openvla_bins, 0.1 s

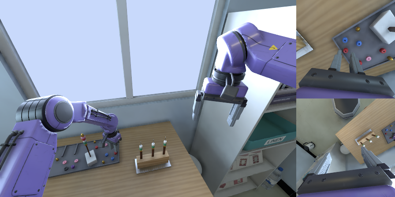R 202 61 386, 0 86 51, -97 -13 21, 94. L -202 299 743, 0 86 51, -89 -23 39, 27. Base. Camera 699, 0 -86 -51

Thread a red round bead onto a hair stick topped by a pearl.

128 128 128 128 128 128 255 128 128 128 128 128 128 74 128 128 128
